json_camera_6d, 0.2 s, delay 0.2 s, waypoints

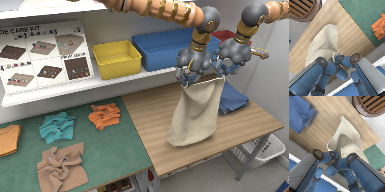R 368 -103 865, -6 65 76, -94 22 -27, 2, tips 0 -7 176, -21 0 142, -1 14 177, -72 0 179. L 184 -61 813, -7 66 75, -94 21 -27, 1, tips 0 7 176, -21 0 142, 0 -14 177, -72 0 179. Base. Camera 920, 1 -77 -64
{"right": {"position": [0.368, -0.103, 0.865], "rotation": [0.337, 0.728, -0.597, -0.939, 0.217, -0.266], "gripper": 0.002, "thumb": [0.000, -0.007, 0.176], "index": [-0.021, 0.000, 0.142], "middle": [-0.001, 0.014, 0.177], "ring": [-0.072, 0.000, 0.179]}, "left": {"position": [0.184, -0.061, 0.813], "rotation": [0.335, 0.725, -0.601, -0.940, 0.211, -0.269], "gripper": 0.001, "thumb": [0.000, 0.007, 0.176], "index": [-0.021, 0.000, 0.142], "middle": [0.000, -0.014, 0.177], "ring": [-0.072, 0.000, 0.179]}, "base": [0.000, 0.000, 0.000]}

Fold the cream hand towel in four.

{"right": {"position": [0.362, -0.101, 0.884], "rotation": [0.335, 0.745, -0.577, -0.939, 0.214, -0.268], "gripper": 0.000, "thumb": [0.000, 0.005, 0.168], "index": [-0.020, 0.000, 0.142], "middle": [0.000, 0.000, 0.170], "ring": [-0.072, 0.000, 0.179]}, "left": {"position": [0.177, -0.059, 0.832], "rotation": [0.334, 0.739, -0.585, -0.940, 0.214, -0.267], "gripper": 0.000, "thumb": [0.000, -0.005, 0.169], "index": [-0.021, 0.000, 0.142], "middle": [0.000, -0.002, 0.170], "ring": [-0.072, 0.000, 0.179]}, "base": [0.000, 0.000, 0.000]}
